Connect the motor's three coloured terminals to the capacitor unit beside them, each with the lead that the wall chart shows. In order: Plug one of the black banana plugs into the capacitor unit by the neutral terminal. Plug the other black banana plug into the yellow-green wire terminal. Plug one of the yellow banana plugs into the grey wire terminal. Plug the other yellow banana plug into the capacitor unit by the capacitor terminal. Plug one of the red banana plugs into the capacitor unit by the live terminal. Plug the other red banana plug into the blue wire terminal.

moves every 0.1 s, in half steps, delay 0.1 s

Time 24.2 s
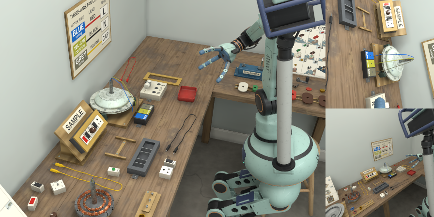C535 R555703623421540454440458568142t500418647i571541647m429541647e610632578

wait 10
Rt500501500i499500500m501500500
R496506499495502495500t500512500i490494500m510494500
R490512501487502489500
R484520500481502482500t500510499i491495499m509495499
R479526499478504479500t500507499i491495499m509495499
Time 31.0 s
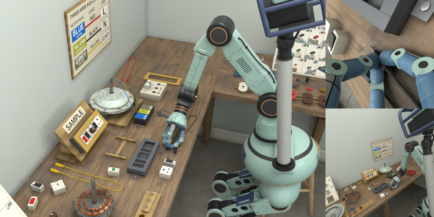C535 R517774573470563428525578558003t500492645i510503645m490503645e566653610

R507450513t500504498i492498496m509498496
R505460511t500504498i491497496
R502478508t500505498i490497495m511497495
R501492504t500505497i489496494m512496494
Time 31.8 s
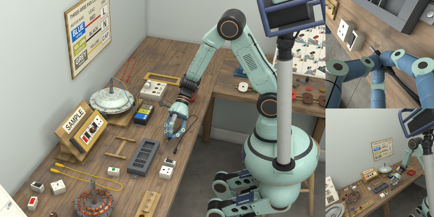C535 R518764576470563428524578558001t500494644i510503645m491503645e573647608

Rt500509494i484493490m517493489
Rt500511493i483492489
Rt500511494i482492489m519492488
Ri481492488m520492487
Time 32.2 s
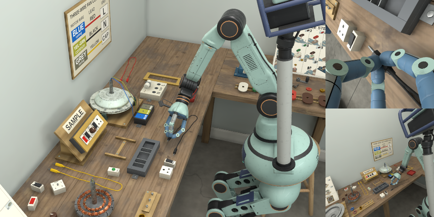C535 R518764576470563428524578558001t500495643i510502645m491502645e573647608

Rt500511493i480492487m521491486
R503494503502498501500t500512493i479491487
R508476514506496507500t500512492i478491485m522490484
R515456527512492513500t500513492i477490485m523490484
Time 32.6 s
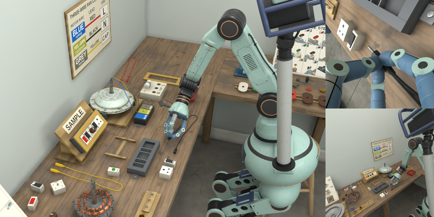C535 R518763577470563429523577559000t500496643i510502645m491502645e576645608

R524438537518488520500t500513491i477490483m524489482
R528424544523486523500t500514491i476489483m525489482
R531422548524484523500t500515490i475489481m526488481
R532426550524484523500i474488481m527488480
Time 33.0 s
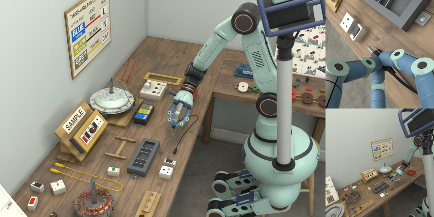C535 R523749586465568435506570571000t500496643i510502645m491502645e594636603

R530440552524484523500t500516489i473488479m527487479
R531452554526482522500t500517488m528487477
R533464555526482522500i472487478m529486477
R533478555526482520500t500518487i471487476m530486475
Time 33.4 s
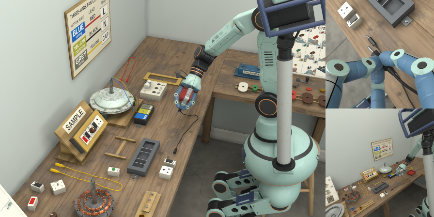C535 R530737598460573444485555582000t500496643i510502645m491502645e608632596

R534490557526480520500
R534498557525480518500
R535500557527482518500t500518487i470486475
R536500559528482520500
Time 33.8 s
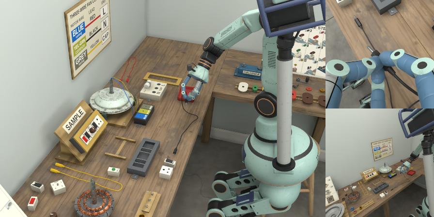C535 R537735610456576453466534587000t500496643i510502645m491502645e612631592

R534500557527482518500
R534502557529480515500
R532502558529480515500
R527502557529480515500
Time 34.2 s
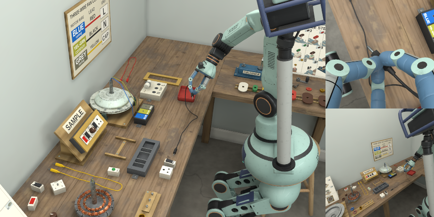C535 R545735623451579462450510586000t500496643i510502645m491502645e612631590

R517506558531482515500
R504510557530482513500
R492512556530480513500
R477516556530480513500
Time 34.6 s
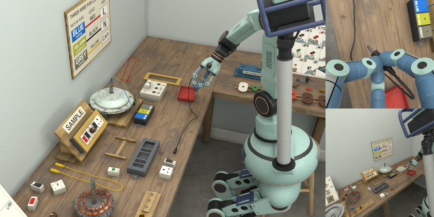C535 R547736636447580473439486578000t500496643i510502645m491502645e609631593

R464520553530482513500
R451522550530482513500
R439526551532480512500
R433528551532482510500
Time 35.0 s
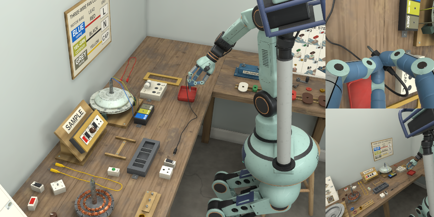C535 R538741648443580483430463562000t500496643i510502645m491502645e603633603

R433528551532482510500
R430528549532482510500
R430528549532484510500
R430528549533484508500
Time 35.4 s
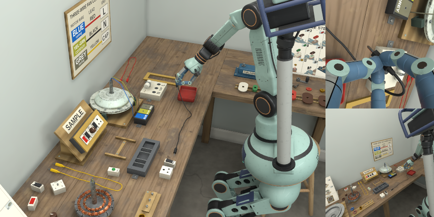C535 R523747659439579493426446541000t500497643i510502645m491502645e594638613

R435528544531484506500
R440526540529486507500
R446524537524488506500
R451520533522488505500
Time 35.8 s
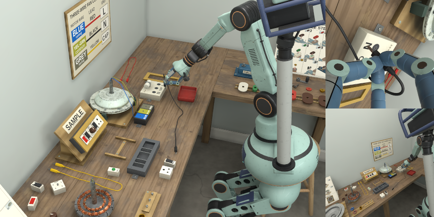C535 R509753669436577502425437519000t500497643i510502645m491502645e586644621

R458518528520490505500
R470512520513494503500
R484504508507498502500
hold
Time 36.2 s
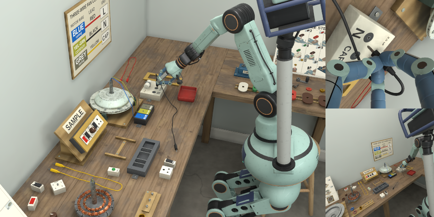C535 R501756675434575507426434506000t500497643i510502645m491502645e582647624

hold
hold
R496510499499502504500
R494516500498502507500
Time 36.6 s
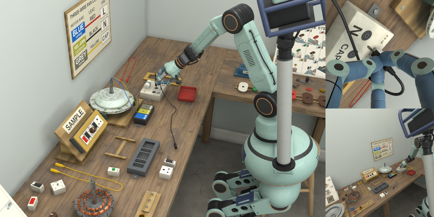C535 R501756674433574508426433506000t500497643i510502645m491502645e581647624

R492520500498502509500
R491518498498504509500
R493518498500504506500
R496516499499502504500
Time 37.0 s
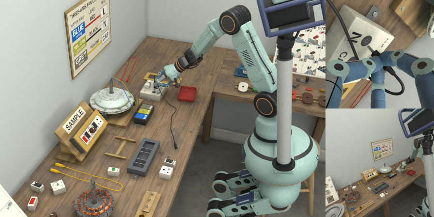C535 R499761674429570508430429509000t500497643i510502645m491502645e579650627

R498514501
R501512502501500502500
R500512500
R500516500
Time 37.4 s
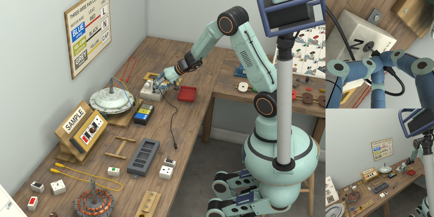C535 R499763674428569508432427509000t500497642i510503645m491502645e578652628

R500520500m531485474
R502522499
R502524499
R501526502
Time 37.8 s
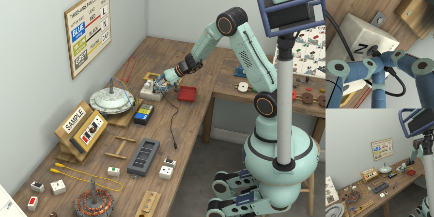C535 R499766674427568508432427509000t500498642i509504645m491503645e577653630

hold
R498514501
R498508501
R496504501
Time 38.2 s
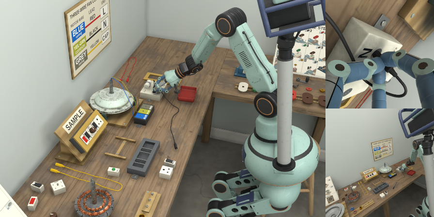C535 R499767674427568508433427509000t500499642i510504645m491504645e576653630

hold
hold
R498500501
R498496501
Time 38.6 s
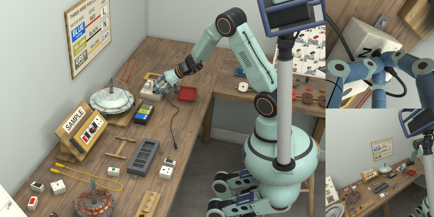C535 R499767674428569508432427509000t500498642i510504645m491503645e576653630

R498494501
hold
hold
R499500502
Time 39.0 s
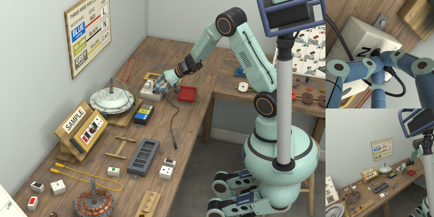C535 R499766674428569508432428509000t500497642i510502645m491502645e577653629

R499504502t500517488i471486476m530486475
Rt500510493i478490484m522490483
R498504501t500494501i494500496m505500496
Rt500483504i507507501m492507501
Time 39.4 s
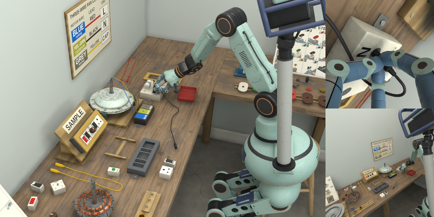C535 R499766674428569508432427509000t500497642i510503645m491502645e576653630

Rt500483504i509509502m491508502
Ri510510503m490509503
Rt500492502i508507502m491508502
Rt500492503i502502501m493507502
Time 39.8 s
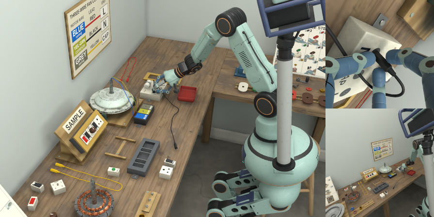C535 R499766674428569508432427509020t500485644i518511646m484508646e576653630

Rt500491504i499499500m494506502
Rt500490504
Rt500489504m498501501
Rt500488504m500499500
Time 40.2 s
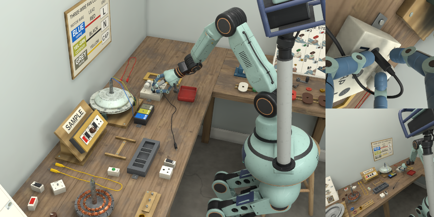C535 R498766674428569508432427509027t500484645i519511647m478514648e576653629

Rm501498500
Rt500487504m502498499
R506506500t500486504m502498499
R524496498t500485504m502498499
R542486493498500499500t500485505m501498500
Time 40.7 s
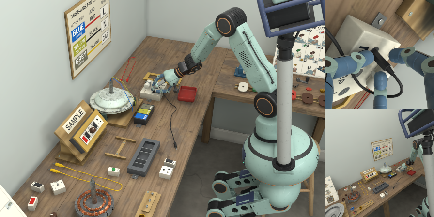C535 R499766674428568508432427509026t500482645i518511647m480512647e578652629

R554474484493502496500m501498500
R557466475485504491500m501499500
R546464463476508488500t500504499
R536468455471512483500t500509497
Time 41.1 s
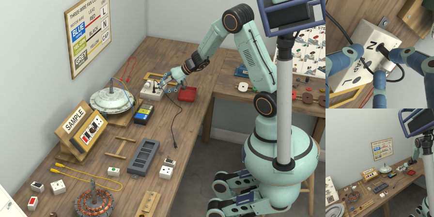C535 R510759670430572505430431516034t500468650i518511647m481510647e585645623

R533470452468512481500t500510497
R529476451468512481500
R523482453468514479500
R514488451469514477500
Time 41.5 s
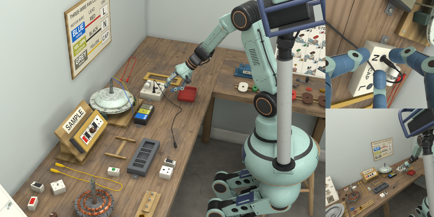C535 R517753659440580494424446537027t500478647i518511647m482510647e591640615

R507494449469514477500
R503500448471516477500
R501504450471516477500
R500504451472514478500
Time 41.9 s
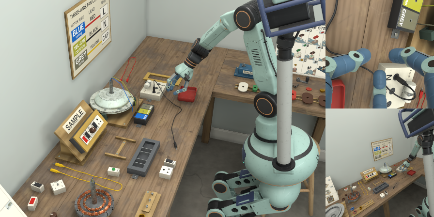C535 R519752648453586482423470556027t500479647i518511647m482510647e591639613

R500504451474514478500
R499504449475516476500
R498504447475516474500
R497504449475516476500
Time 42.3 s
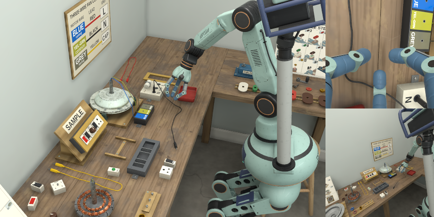C535 R519753636465589469427495568027t500479647i518511647m482510647e588640612

R498506451477516475500
R500506451477516475500
R500504451478516473500
R499504449478516471500
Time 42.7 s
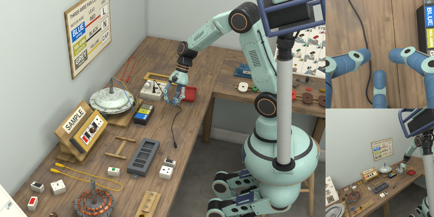C535 R519754624478588457438521575027t500479647i518511647m482510647e584642613

R497506449478514473500
R497506449480514472500
R499506449480516470500
R501510448482516470500
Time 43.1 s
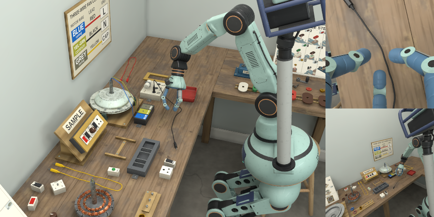C535 R519755613492584446454545577027t500479647i518511647m482510647e579645613

R503516448482514472500
R502520446484512471500
R504522445485512473500
R505524449485510475500
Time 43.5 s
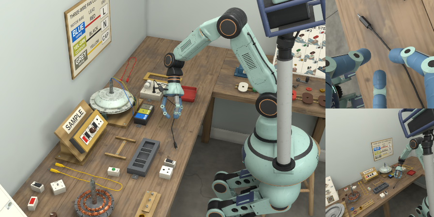C535 R520759600504577436474562574027t500479647i518511647m482510647e572650614

R506520459488508478500
R505516470494506483500
R502508483496504491500
hold
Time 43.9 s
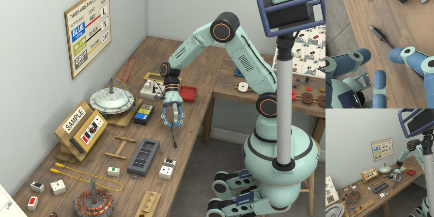C535 R522763592511571431488570570027t500479647i518511647m482510647e567653614

hold
R503514481496500501500
R504528460492500500500
R505538447489500499500
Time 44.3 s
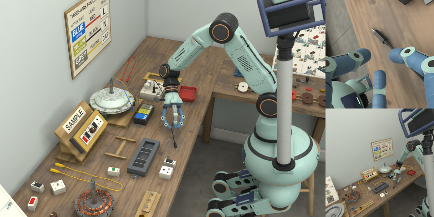C535 R522765589511569428489572568027t500479647i518511647m482510647e565655613

R507540447487502497500
R506542459489502499500
R503540479
R501536489498500501500
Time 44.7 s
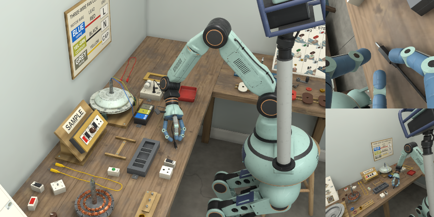C535 R523773579512563423490578562026t500479647i518511647m482510647e559661613

R500528494
R499522496t500505500i497501501m504501501
hold
Rt500505500i497506503m504506503
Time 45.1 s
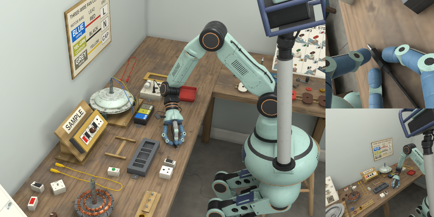C535 R523777578512563423490578562018t500481647i516501644m484501644e557663614

Rt500505500i497507503m504506503
R501508496t500505500i497506503m504506502
Rt500501500i496506503m505506502
Rt500502499i499508502m503507501
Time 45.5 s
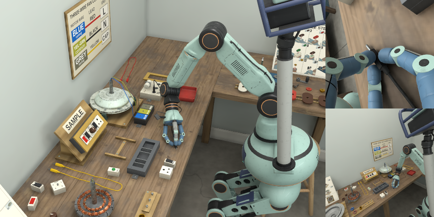C535 R523777578512563423490578562011t500486647i513499645m487499645e557663614

Rt500507496i493504498m508504497
Rm508504498
Rt500508497m508503498
Rt500507498m507503499
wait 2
R501494498
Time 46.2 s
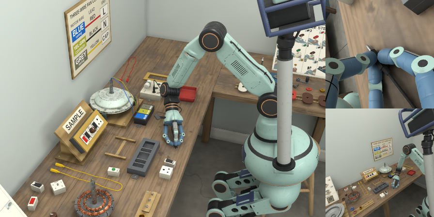C535 R523777578512562423490578562008t500487647i512499644m489499645e557663614

R500480500
R499462504i492500497m507499497
R499450511t500503498i493499497m508499496
R499450513t500504498i492498497m509498496
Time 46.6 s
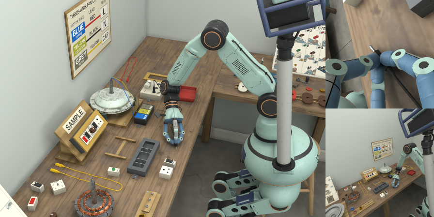C535 R523772578511563423490578562003t500492645i510503645m490502645e561658612

R497458513t500504498i491498496m510498495
R498476509t500505497i490497495m511497494
Rt500505497i489496494m512496494
Rt500506497i488496494m513495493
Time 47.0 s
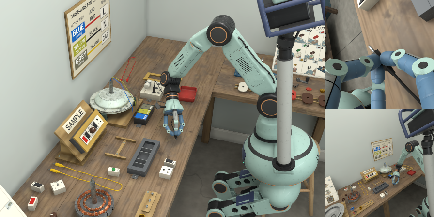C535 R523764581511563423490578562002t500494644i510503645m491503645e564655612

Rt500499500i495500498m506500498
Rt500498501i497501499m503501499
hold
hold
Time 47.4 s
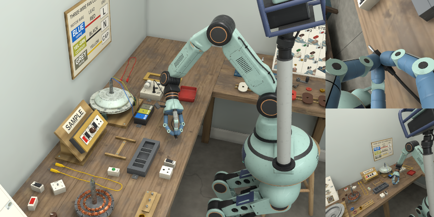C535 R523764581512563423490578562003t500492645i510504645m490503646e564655612

Rt500508496i487495493m514494492
Rt500512493i482491488m519491487
Rt500512493i481491488m520491487
hold
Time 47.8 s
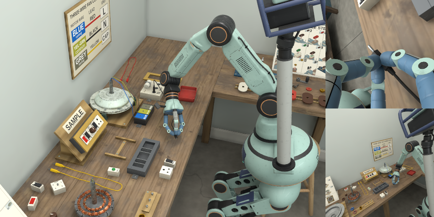C535 R523764581512563423490578562001t500495644i510503645m491502645e564655612

Rt500511493i479491486m522491485
R496490507505500503500t500512492i478490485m523490484
R491476513513498509500t500513492m524490483
R485460521520496513500i477490484m525489483
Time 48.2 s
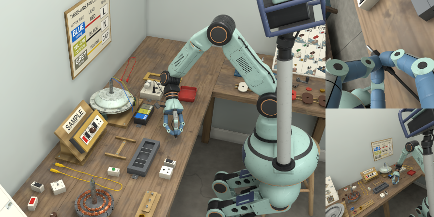C535 R522763582511565425489576564000t500495643i510502645m491502645e567653611

R480448528527496518500t500514491i476489482m525489481
R477450531530496519500i475489481m526488480
R477456531532494521500t500515490i474488480m527488479
R477470529532494521500t500516489m528487478
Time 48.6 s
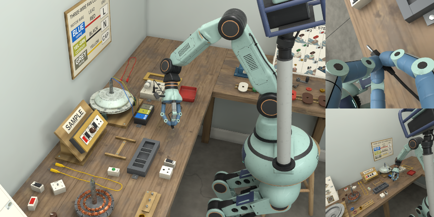C535 R517753588503580439478560577000t500496643i510502645m491502645e578644606

R478482528532494519500i473487478m529487477
R478490528534494518500t500517488i472487477m529487476
R478496526534492518500i471486476m530486475
R480498526534492518500t500518487i470486475m531486474
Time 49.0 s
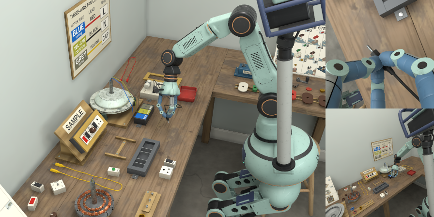C535 R512750595493592461466535587000t500496643i510502645m491502645e584640602

R480498526533494516500
R480498528533494516500
R480500528535492516500
R480500526535492516500
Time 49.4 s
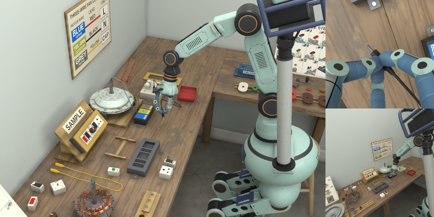C535 R508750602482597483459508591000t500496643i510502645m491502645e588638600

R480500526535492516500
R480500528537492513500
R480500528537494513500
R480500526535494514500
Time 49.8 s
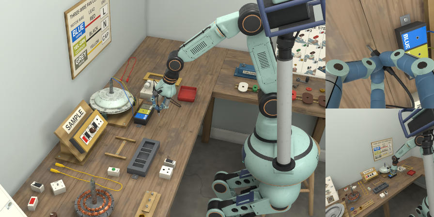C535 R503750608472596508454480586000t500496643i510502645m491502645e589637598

R478502528536494511500
R476506533536494511500
R469510541534494512500
R463516549529494509500
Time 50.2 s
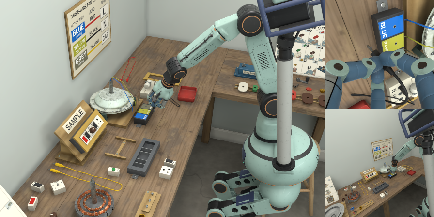C535 R497751615463588529453455576000t500496643i510502645m491502645e585639597

R458522554527496507500
R464522551522498507500
R472520542516498504500
R482512527509500504500
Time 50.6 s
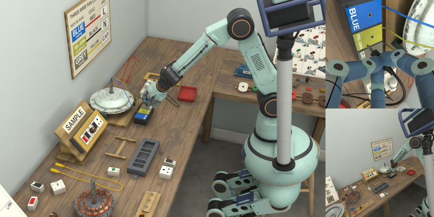C535 R489755626458580543453441565000t500496643i510502645m491502645e576644598

hold
R501500502502500499500
hold
hold
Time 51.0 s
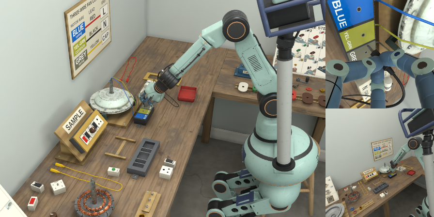C535 R488756628457578545453438563000t500496643i510502645m491502645e575645599

R500506500504498501500
R499512498507496502500
R498514499509496504500
R496512499509496504500
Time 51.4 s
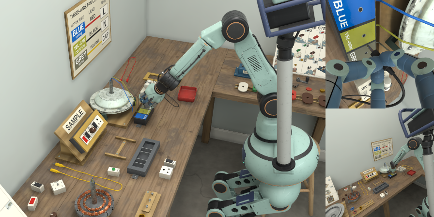C535 R487757628455576547453436560000t500496643i510502645m491502645e573646598

R498512499509494504500
R499514496509494502500
R497514497509496502500
R496514499509496502500
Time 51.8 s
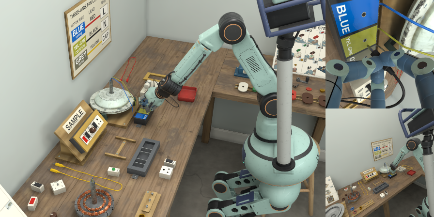C535 R487760628452572550452431554000t500496643i510502645m491502645e571648598

R498514499
R500512500502498501500
R500514500
R500518500
